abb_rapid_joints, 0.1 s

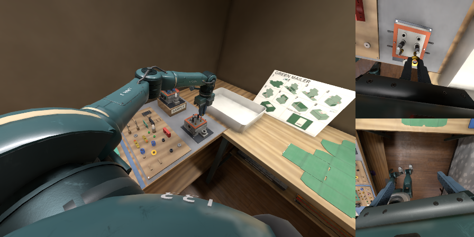R joints -13 132 40 97 -46 102 -148, 367 -310 493, 0 0 -100, 0 -100 0, 110. L joints 86 29 -100 50 -84 79 96, 612 273 132, 0 0 -100, 96 -26 0, 15. Torso joints 473. Base. Head 38 42. Camera 95 51 577, 58 46 -67, 62 -79 0
T_ROB_R: MoveAbsJ [-13.0,131.7,39.9,97.4,-45.9,102.0,-147.9], vmax, fine, tool0;
T_ROB_R: g_MoveTo 110.0;
T_ROB_L: MoveAbsJ [86.4,28.8,-100.4,50.1,-84.4,78.8,95.7], vmax, fine, tool0;
T_ROB_L: g_MoveTo 14.7;
Set_torso [472.9];
Set_base [0.0,0.0,0.0];
Set_head [38.0,42.1];

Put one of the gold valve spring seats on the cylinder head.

T_ROB_L: MoveAbsJ [86.2,28.7,-100.4,49.9,-84.5,78.6,95.6], vmax, fine, tool0;
T_ROB_L: g_MoveTo 11.0;
Set_head [37.9,42.0];
